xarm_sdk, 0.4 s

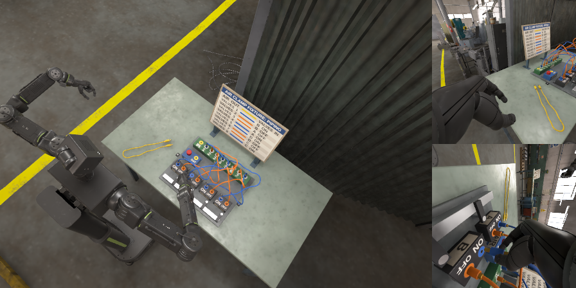R 413 -255 112, 68 -9 -72, 6 100 -6, 3, tips 12 27 104, 13 48 105, 6 38 53, -9 35 47, -18 36 43. L 373 419 316, -15 -55 -82, -97 25 0, 14, tips 13 -20 104, 13 -58 105, 5 -37 62, -8 -34 55, -18 -33 50. Base. Camera 36 -566 1652, 38 19 -90, 62 -78 10
right.set_servo_cartesian([413.4, -254.5, 111.7, -175.5, 43.4, 179.4])
right.set_gripper_position(32)
right.move_thumb(12.0, 27.0, 104.2)
right.move_index(13.5, 47.7, 104.9)
right.move_middle(5.8, 37.5, 53.1)
right.move_ring(-8.6, 35.1, 46.8)
right.move_little(-18.4, 35.7, 42.6)
left.set_servo_cartesian([373.5, 419.1, 316.5, 180.0, -35.0, -104.7])
left.set_gripper_position(150)
left.move_thumb(12.8, -20.5, 104.4)
left.move_index(13.1, -58.2, 105.4)
left.move_middle(5.2, -36.6, 61.9)
left.move_ring(-8.4, -33.9, 55.2)
left.move_little(-17.7, -33.3, 50.0)
base.move(0.0, 0.0, 0.0)

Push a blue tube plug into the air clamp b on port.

right.set_servo_cartesian([452.8, -246.5, 93.0, -184.4, 47.6, 169.1])
right.set_gripper_position(0)
right.move_thumb(15.8, 53.8, 92.3)
right.move_index(18.3, 22.3, 91.2)
right.move_ring(-8.8, 35.2, 46.7)
right.move_little(-18.0, 35.7, 42.5)
left.set_servo_cartesian([373.4, 419.1, 316.4, 179.9, -35.0, -104.7])
left.move_thumb(13.0, -19.9, 104.6)
left.move_index(13.1, -57.2, 105.5)
left.move_middle(5.3, -36.2, 61.8)
left.move_ring(-8.4, -33.9, 54.9)
left.move_little(-17.9, -33.3, 49.7)
base.move(-0.1, 0.1, 0.0)
